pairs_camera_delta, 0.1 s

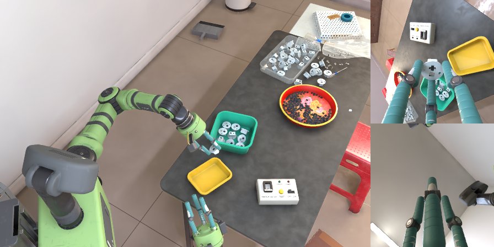R 29 232 1091, -33 -92 -19, -81 17 56, 37. L 96 82 1303, 63 60 49, -70 71 4, 37. Camera 1323, -4 -63 -77

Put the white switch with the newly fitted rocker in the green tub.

R: position x=+0 y=+0 z=+0 | L: position x=+21 y=-24 z=+56 rotation rx=-0.2 ry=-8.7 rz=-9.1 grip=-10
